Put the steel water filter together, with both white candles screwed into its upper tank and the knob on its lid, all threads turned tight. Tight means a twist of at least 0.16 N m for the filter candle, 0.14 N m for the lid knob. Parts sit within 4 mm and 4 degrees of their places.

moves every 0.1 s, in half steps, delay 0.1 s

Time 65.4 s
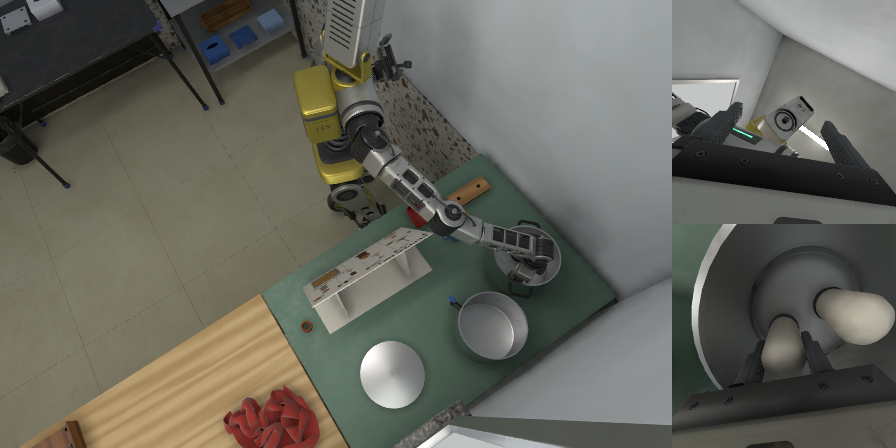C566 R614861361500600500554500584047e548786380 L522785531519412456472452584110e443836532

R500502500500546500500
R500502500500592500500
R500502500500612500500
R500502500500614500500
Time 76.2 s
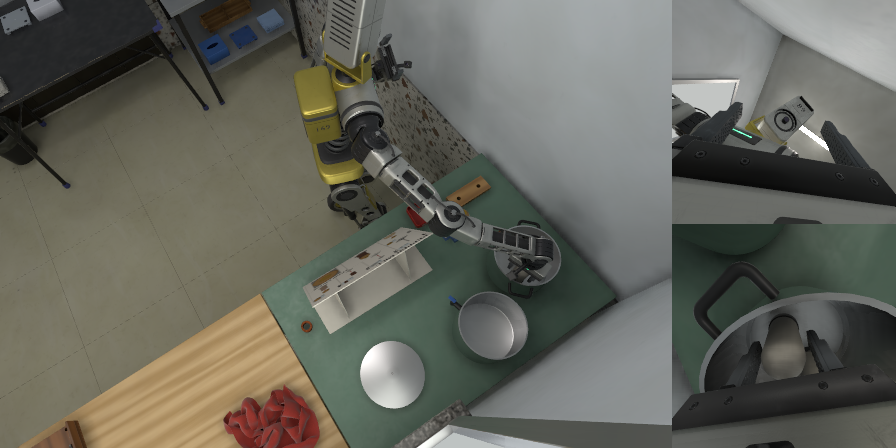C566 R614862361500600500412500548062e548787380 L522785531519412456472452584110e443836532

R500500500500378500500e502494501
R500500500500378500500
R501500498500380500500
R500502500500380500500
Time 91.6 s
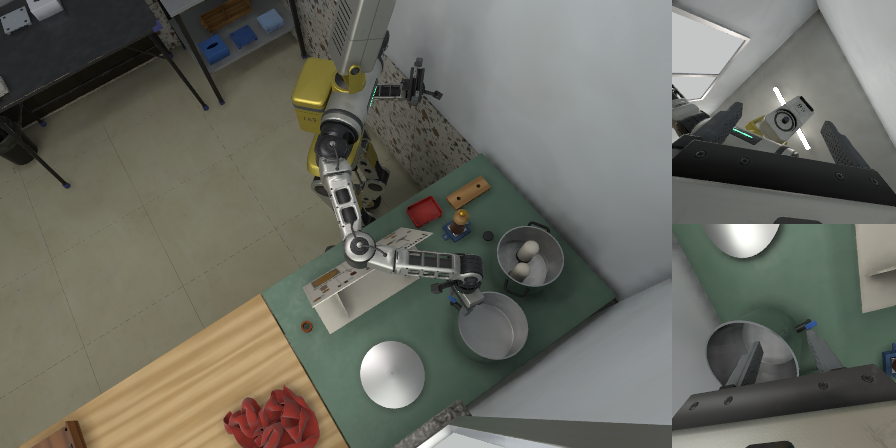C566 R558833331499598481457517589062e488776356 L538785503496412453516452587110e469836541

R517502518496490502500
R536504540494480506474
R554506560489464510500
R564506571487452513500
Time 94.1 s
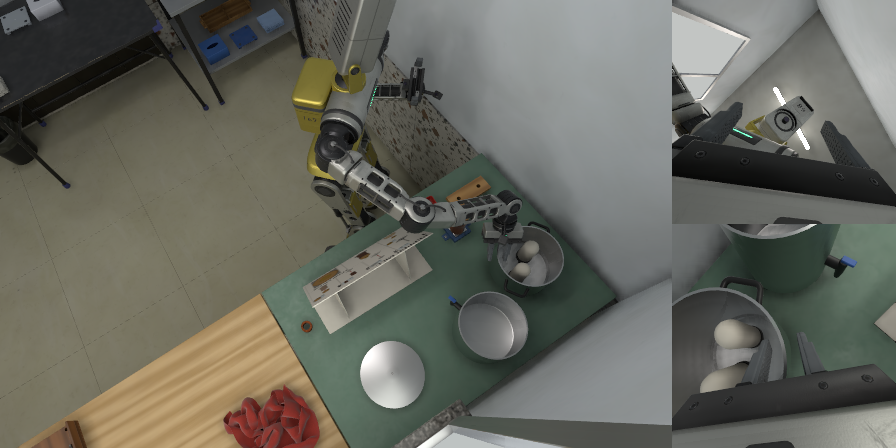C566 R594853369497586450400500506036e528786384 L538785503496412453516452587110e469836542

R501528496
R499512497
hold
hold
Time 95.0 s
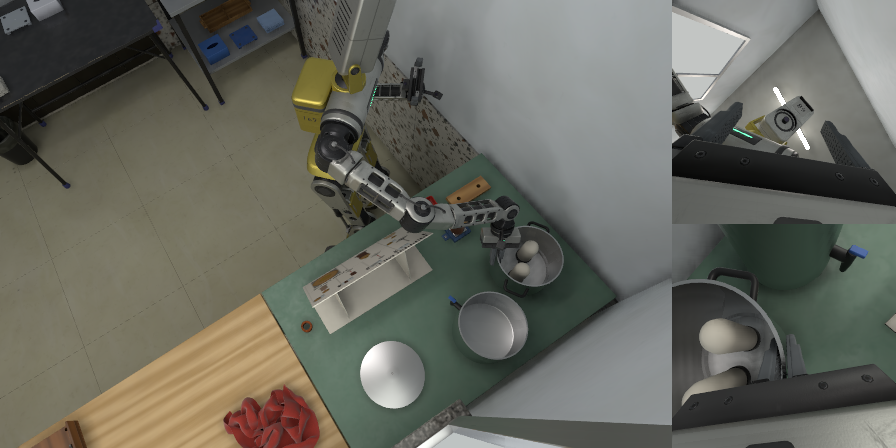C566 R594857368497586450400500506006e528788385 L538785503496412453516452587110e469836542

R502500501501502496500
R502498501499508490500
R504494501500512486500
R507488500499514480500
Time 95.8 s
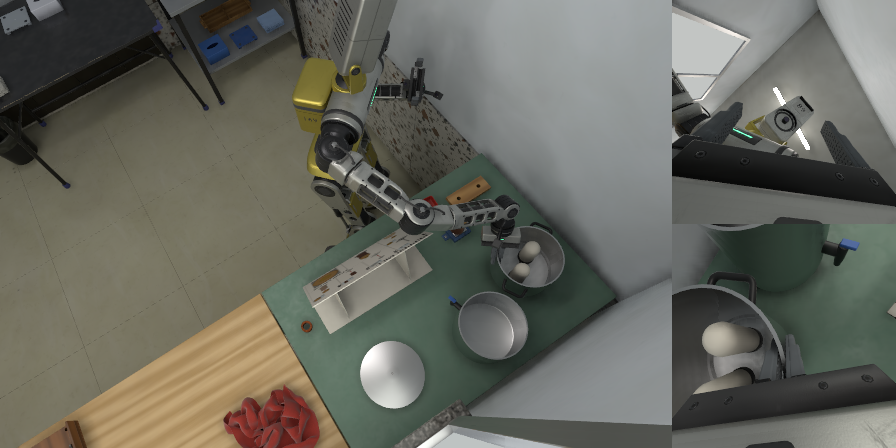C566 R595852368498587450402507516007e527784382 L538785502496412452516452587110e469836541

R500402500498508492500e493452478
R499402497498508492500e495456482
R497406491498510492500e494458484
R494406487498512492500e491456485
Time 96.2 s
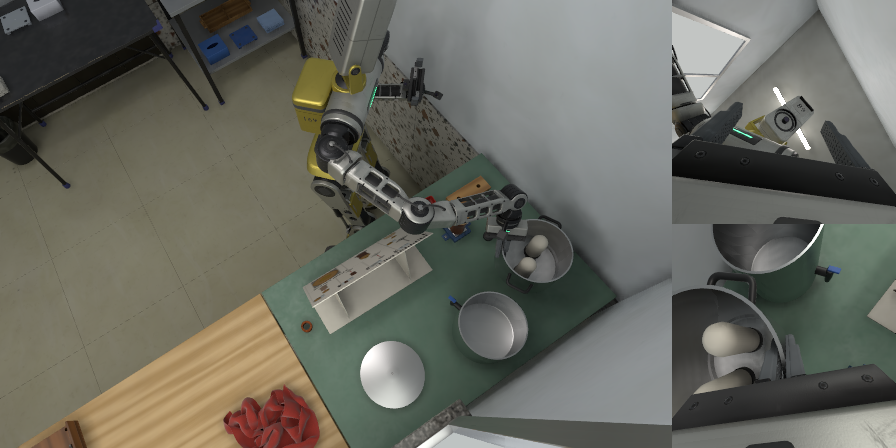C566 R594833368496587450403508521007e526775379 L538785502496412452516452587110e469836541

R488412478497514493500
R480420465497514493500
R472430451498514492500
R466446442498514492500
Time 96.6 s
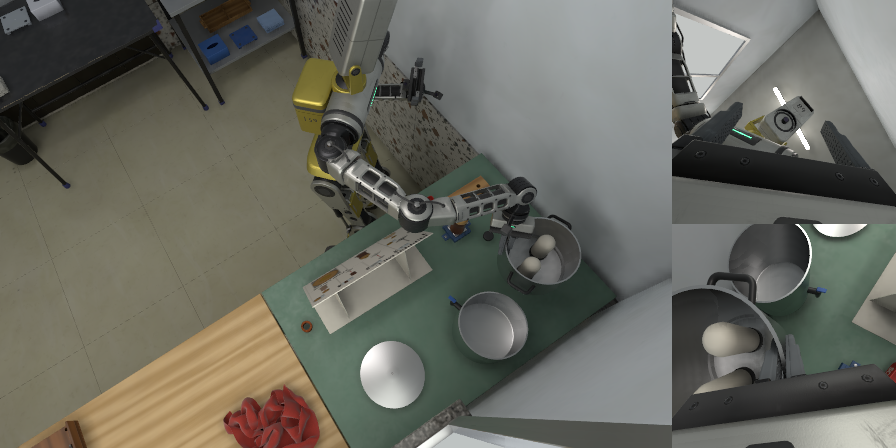C566 R590816362491586451405508531007e523767376 L538785503496412452516452587110e469837541

R461460436497512493500
R457472431497510493500
R452480430496508492500
R450486431496508492500
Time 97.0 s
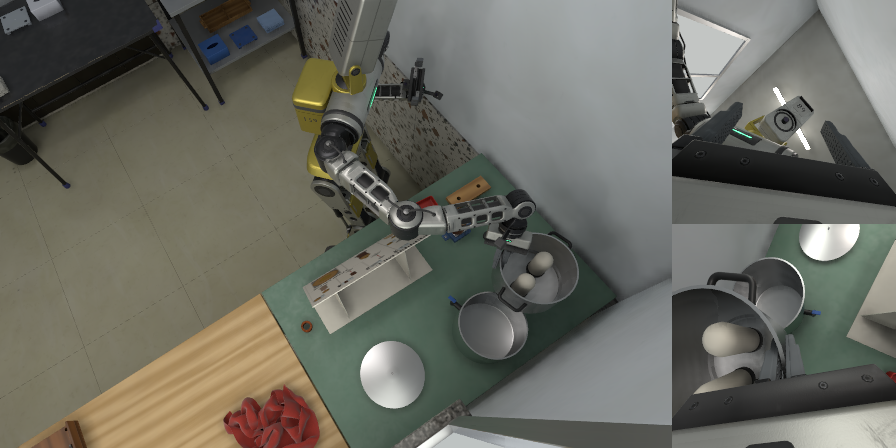C566 R581810347487587452408508539007e515765369 L538785502496412452516452586110e469837542

R447492434496508492500
R446498436497508491500
R444500439495506489500
R443504441496504492500
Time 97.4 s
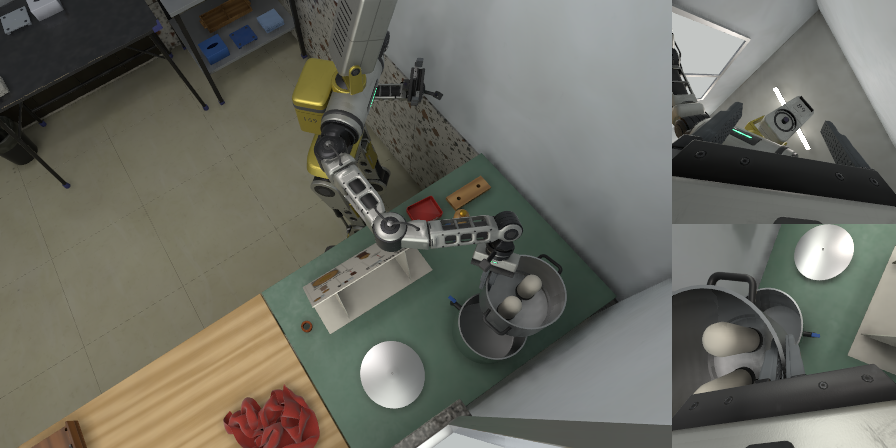C566 R570811333486587452411509544007e503766362 L538785502496412452516452586110e469837542

R449504450496504492500
R459504461
R475500476
R488496492
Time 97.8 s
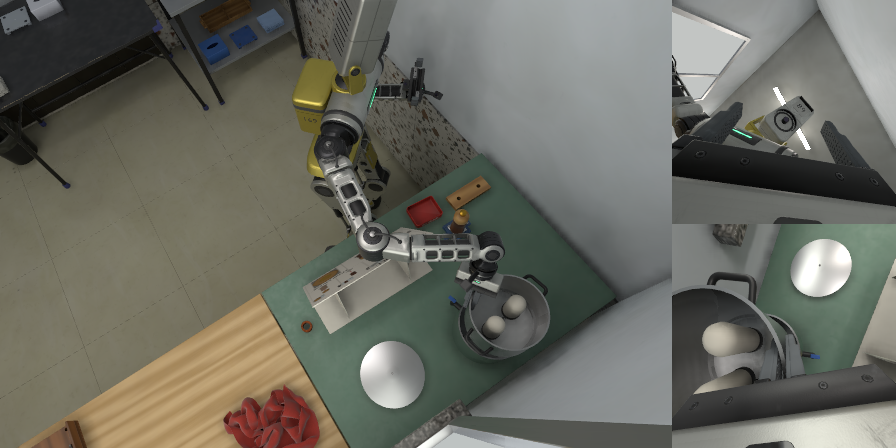C566 R559813323485586452412511546007e495768358 L538785502496412452516452586110e469837542

hold
hold
hold
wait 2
R504488501
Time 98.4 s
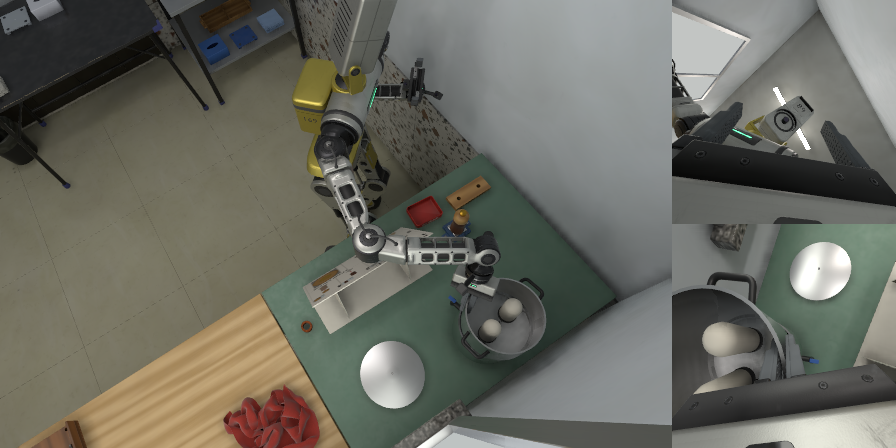C566 R558813322485586452412510545007e494768358 L538785502496412452516452586110e469837542

R506488502
hold
hold
hold
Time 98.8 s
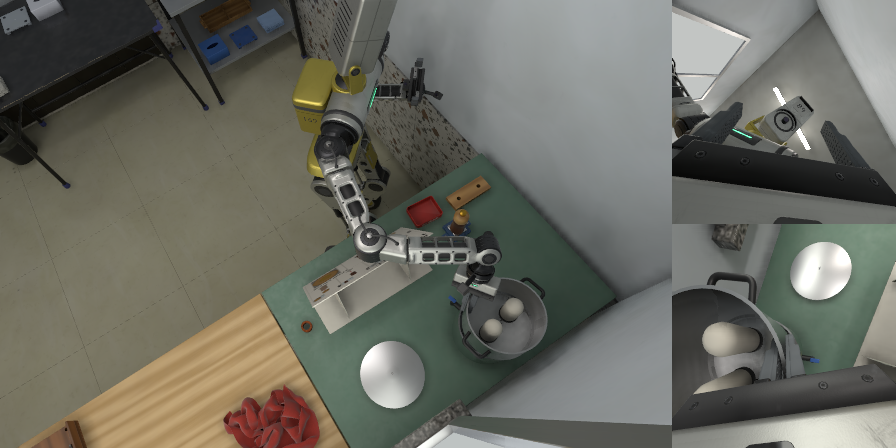C566 R559813322485586452412510545007e495768358 L538785502496412452516452586110e469837541

R499506502499496497500
R499522502501490503500
R499530502501492503500
R503528502
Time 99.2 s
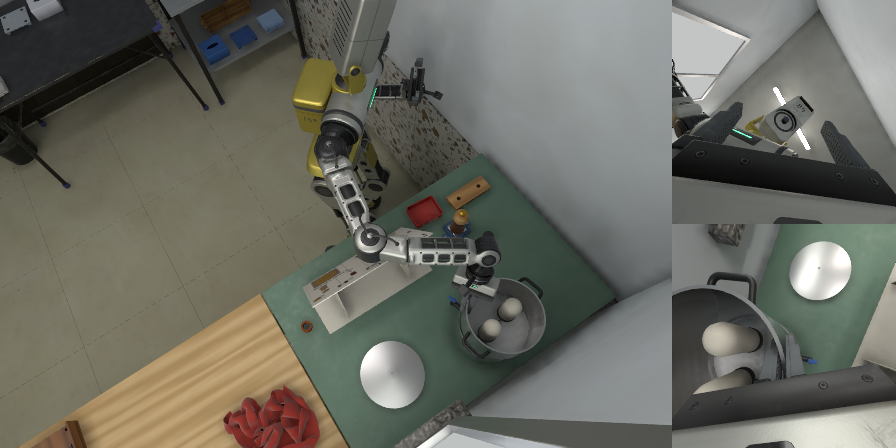C566 R558817322484587453409506542007e496769358 L538785502496412452516452586110e469837542

R503520502
R502512501
R502502501
hold
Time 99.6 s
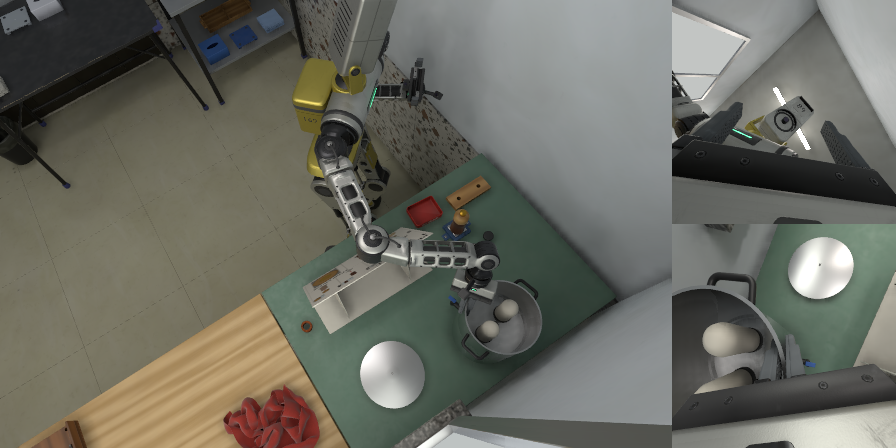C566 R559822322484587453409505541007e496771358 L538785502496412452516452586110e469837541

hold
R502500501502500501523
hold
hold
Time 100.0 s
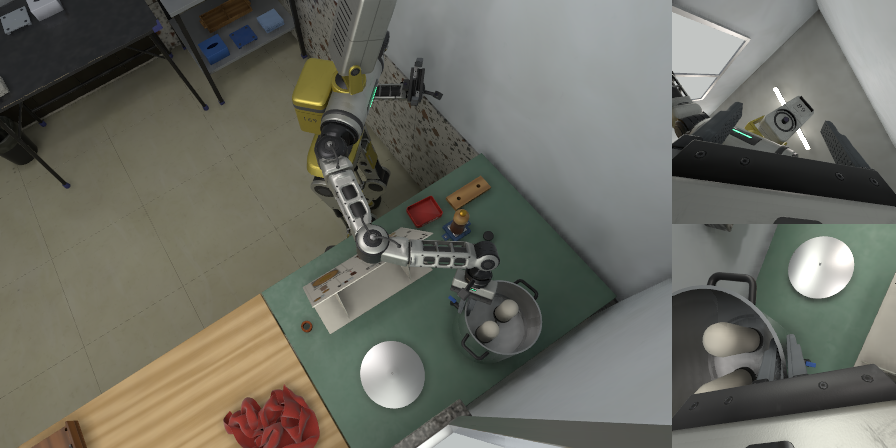C566 R559822322482587454409504542030e497771359 L538785503496412453516452587110e469836542

R497504498
R498498499
R501470506e497482501
R504438512500498500500
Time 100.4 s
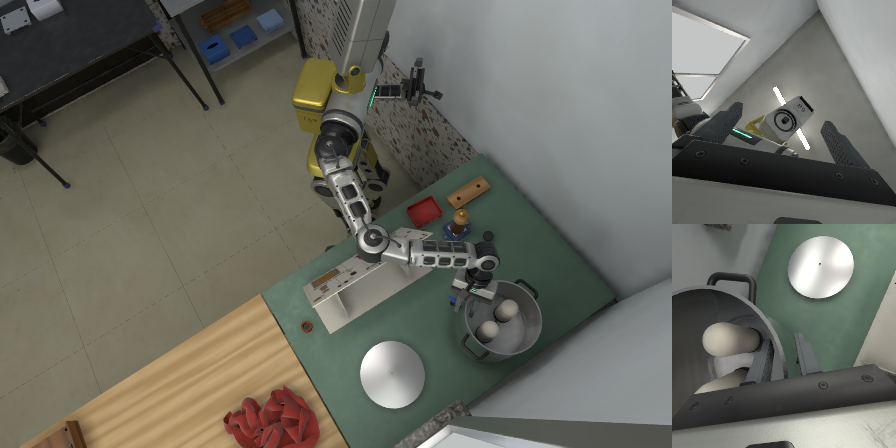C566 R559821322483587453409505542030e496769358 L538785503496412453516452587110e469836542

R507410522503492507500
R511398531509486515530
R521414555521478533500
R529446579532470550500e595454555
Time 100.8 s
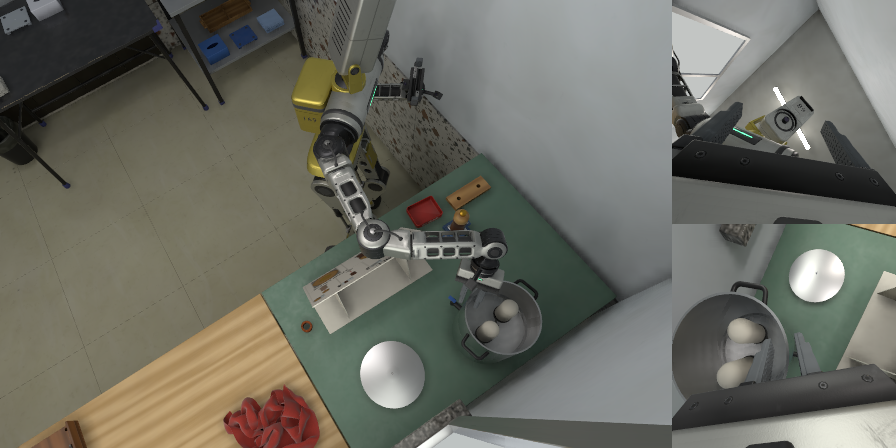C566 R560802328480587456406496535045e503761362 L538785503496412453516452587110e469836541

R537482593540462555500e603456572
R538504595544458550500e600472580
R540524593549452542500e588496581
R542536590554448531500e575510578
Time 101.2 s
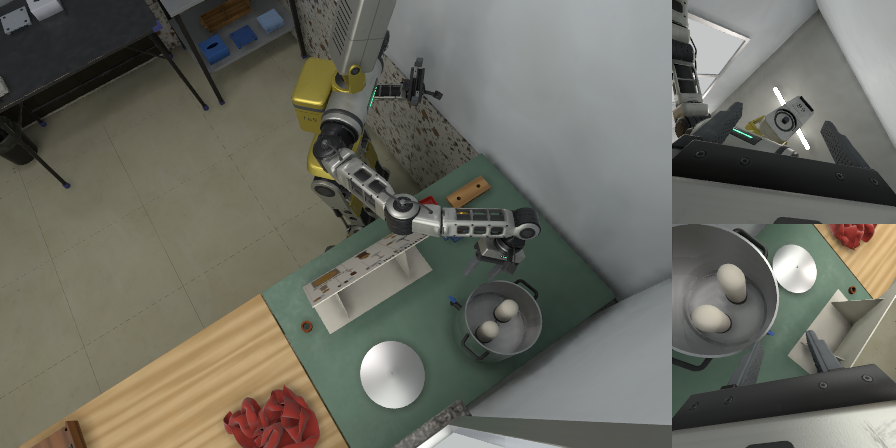C566 R568799347457586473411455500060e523756378 L538785503496412453516453587110e469836541

R542544585556444520500e557526566
R542550582554440512500e545530556
R541558580553436503500e531532537
R542560578551432495500
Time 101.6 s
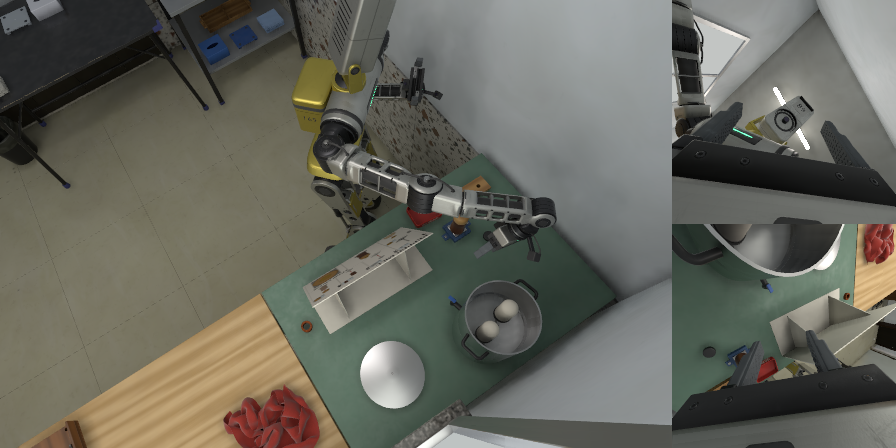C566 R577809366452587488430454445060e534762390 L538785503496412453516453587110e469836541

R541564572548430489500
R540568570544430484500
R542574568538430479500
R541578565532432473500
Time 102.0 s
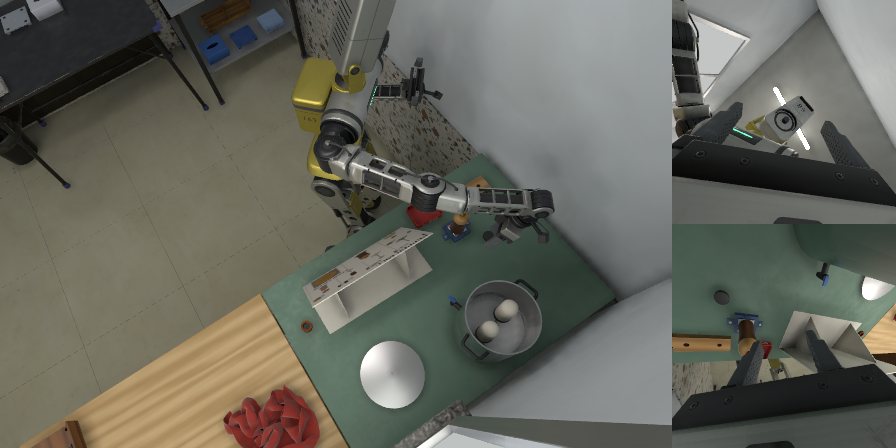C566 R586823382464593497467485407060e534767390 L538785503496412453516452587110e469836541

R539584561524432468500
R538590556519436464500
R533600548510450466500
R530604539504466469500
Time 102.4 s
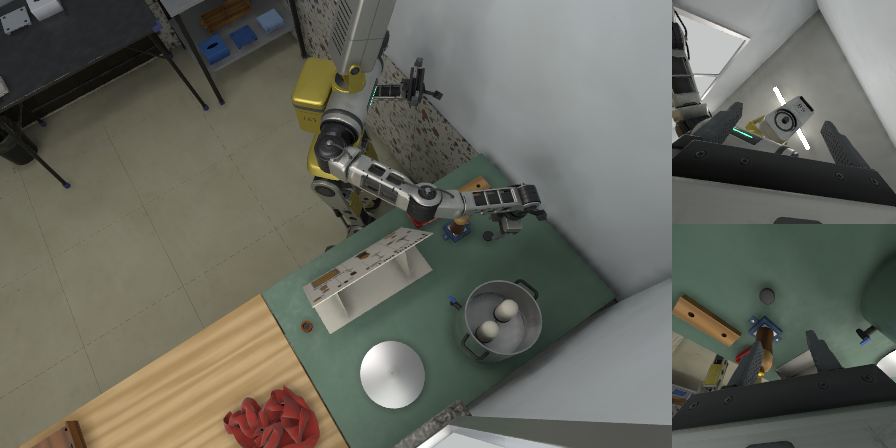C566 R594842395486599501514503401060e531774385 L538785503496412453516452587110e469836542

R520594525500480478500
R510574511499492487500
R503542502
R501514498499500497500
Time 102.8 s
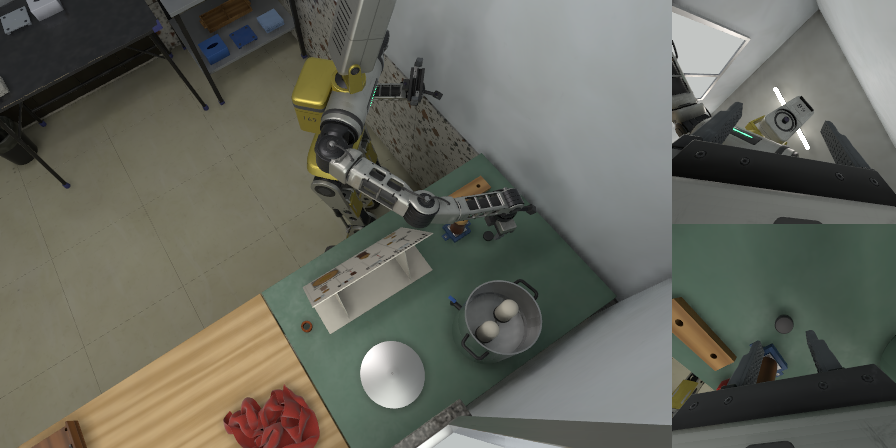C566 R597860399499600501527501404060e530782386 L538785503496412453516452587110e469836542

hold
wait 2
R500500500
R498502499
hold
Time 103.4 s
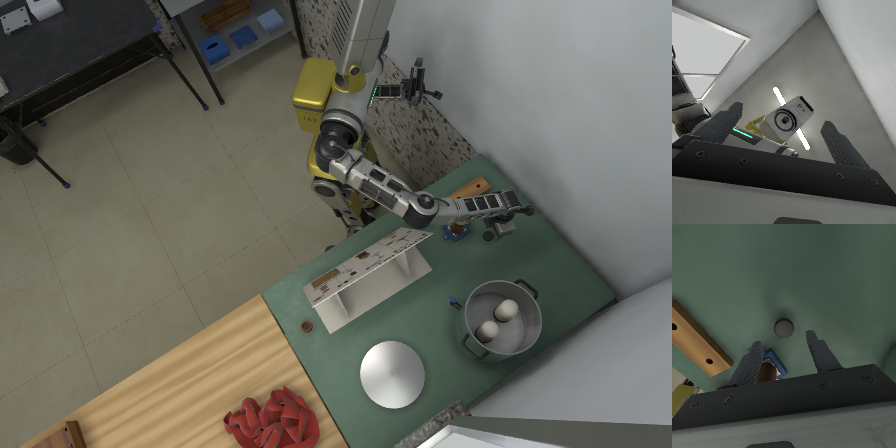C566 R597861399500600500527500404060e530782386 L538785503496412453516452587110e469836541

hold
hold
R500518500
R500538500
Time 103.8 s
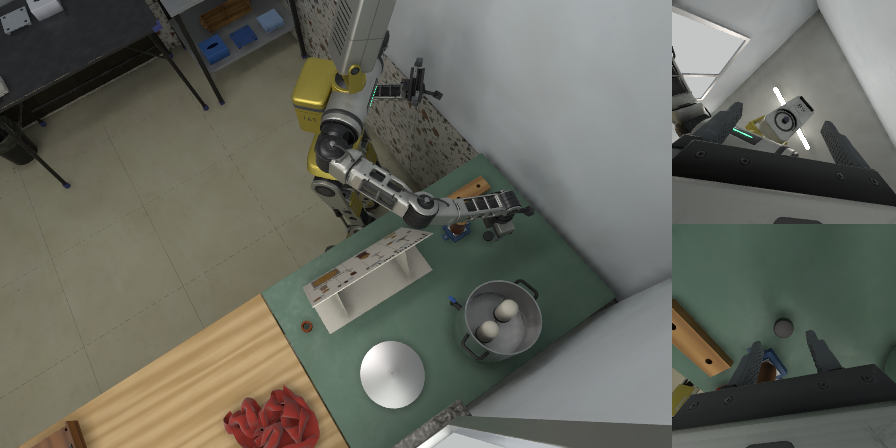C566 R597862399500600500527500404060e530783386 L538785503496412453516452587110e469836541

R499558502
R502564501
R501554503
R502534501
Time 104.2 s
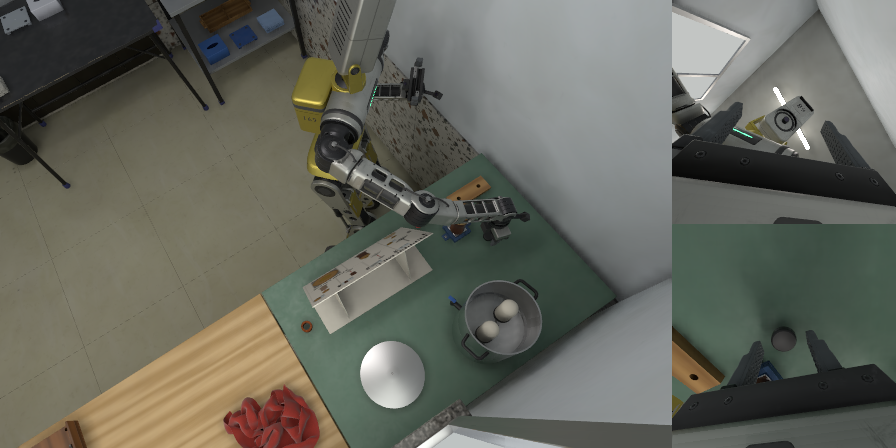C566 R597874399500600500527500404060e531790391 L538785503496412453516452587110e469836541

R500516500
R500506500
hold
hold
R500500500500500500464
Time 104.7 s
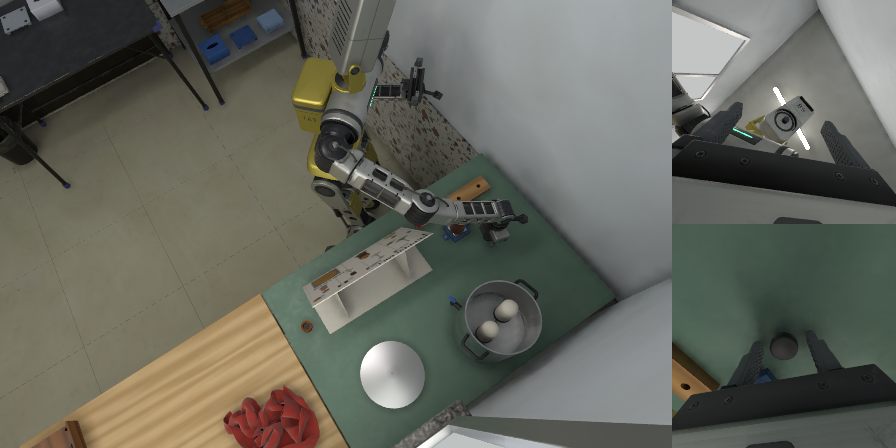C566 R597877399500600500527500404060e532792392 L538785503496412453516452587110e469836541

hold
hold
hold
R500496500
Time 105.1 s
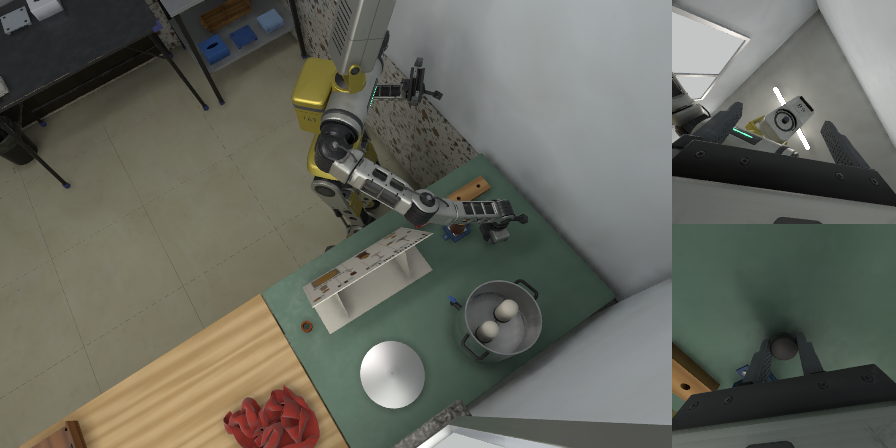C566 R597877399500600500527500404034e532792392 L538785503496412453516452587110e469836541

R500478500
R500454500
R499422502500496500500
R494394501500490500500
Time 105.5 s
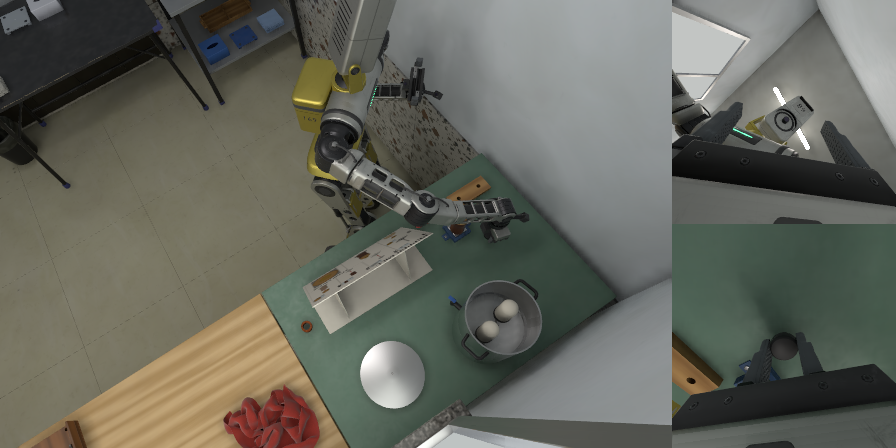C566 R597870399500600500527500404033e531786388 L538785503496412453516452587110e469836541

R491376503502482501500
R482372505502474504500e483426465
R465378510502468504500e473430458
R444392516505464503500e459440454
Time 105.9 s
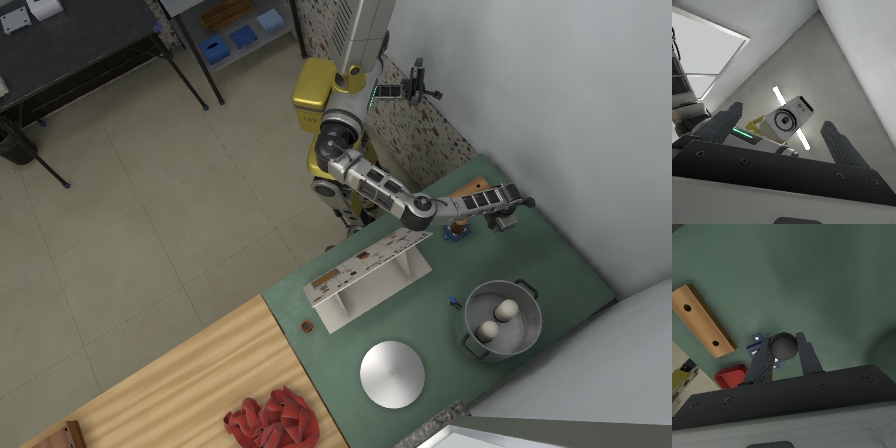C566 R594844400500600501542501409033e526771379 L538785503496412453516452587110e469836541

R414424522505464503500e442454446
R389458527503462502500
R376480529500462500500
R374484528500464500500
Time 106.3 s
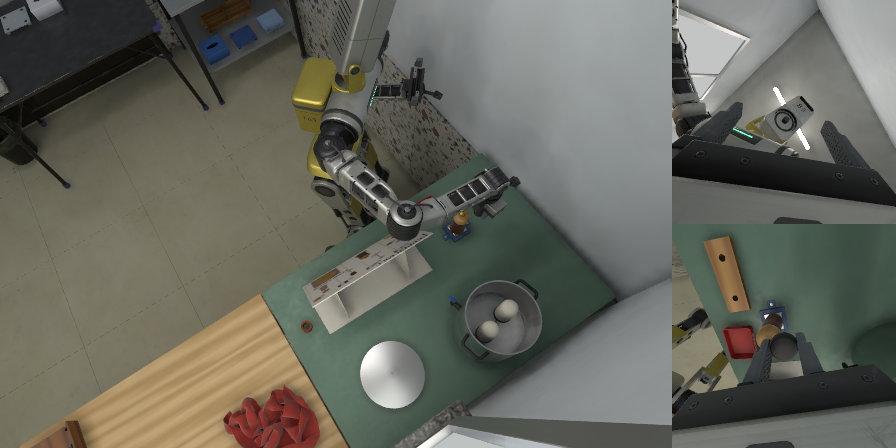C566 R575830405499600502565502424033e511764366 L538785503496412453516452587110e469836541

R377474527497468501500
R386460524497472501500
R407454518498480499500e444476480
R434458514500490500500e458478487
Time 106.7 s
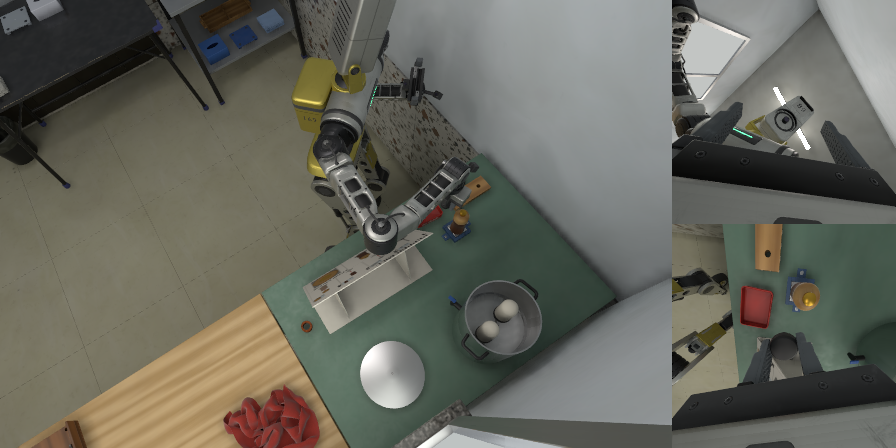C566 R550823410500600500580500440033e497760359 L538785503495412453516452587110e469836542

R464476507
R489492502499500502500
hold
hold
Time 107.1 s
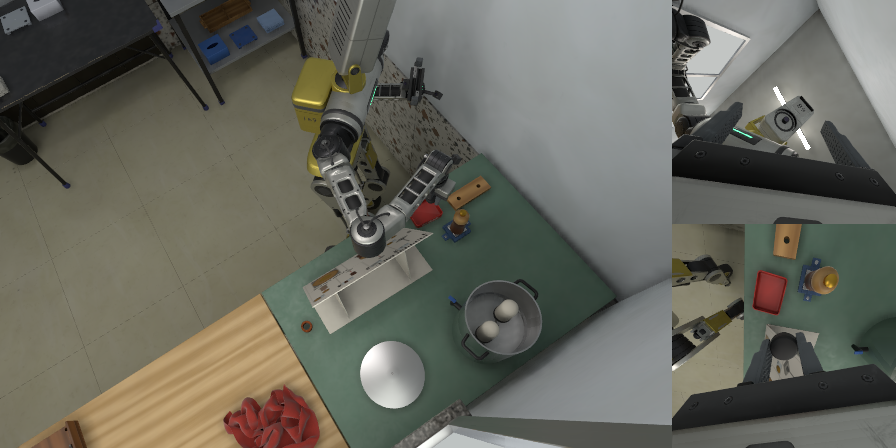C566 R543819411500600500581500442033e494759359 L538785503495412453516452587110e469836541

B500500501
B500500506
B500500515
B500500525
